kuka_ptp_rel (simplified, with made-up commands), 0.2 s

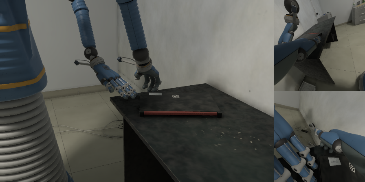R joints 97 -9 10 76 -59 16 29, 713 1 708, -6 5 -100, 75 66 -1, 0, tips 105 152 127, 41 111 158, 9 115 167, -23 107 159. L joints 84 28 35 100 -58 19 -29, 515 55 680, -3 -24 -97, -53 83 -18, 44, tips 93 -165 118, 46 -224 160, 8 -245 163, -31 -231 155. Torso joints 347. Camera 132 -1321 1279, 35 86 -36, 93 -38 0

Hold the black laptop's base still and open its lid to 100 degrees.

R: PTP_REL {A1 -0.81, A2 -0.78, A3 -1.33, A4 -0.70, A5 -0.17, A6 0.93, A7 1.17}
L: PTP_REL {A1 -0.34, A2 -0.20, A3 0.80, A4 -1.05, A5 -0.71, A6 -0.89, A7 0.82}
L: GRIP(44.0)
SET_torso({t1 -2.1})
